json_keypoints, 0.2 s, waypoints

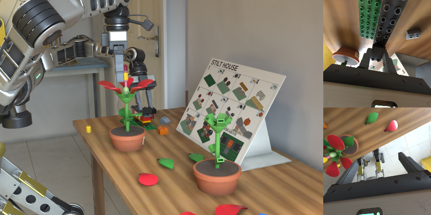R 362 -177 280, 0 0 -100, 0 -100 0, 110. L 463 193 84, 12 -46 -88, 96 27 0, 31. Base. Camera 338 -1297 475, 12 96 -26, 99 -13 -2
{"right": {"points": [362.5, -177.5, 400.0, 362.4, -112.5, 280.0, 362.4, -242.5, 280.0]}, "left": {"points": [448.0, 248.0, 189.6, 487.3, 200.1, 83.8, 438.5, 186.4, 84.0]}, "base": [0.0, 0.0, 0.000]}

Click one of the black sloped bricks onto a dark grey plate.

{"right": {"points": [362.6, -177.6, 400.0, 362.5, -112.5, 280.0, 362.5, -242.5, 279.9]}, "left": {"points": [448.6, 247.8, 186.3, 473.1, 195.7, 80.6, 453.9, 190.3, 80.7]}}
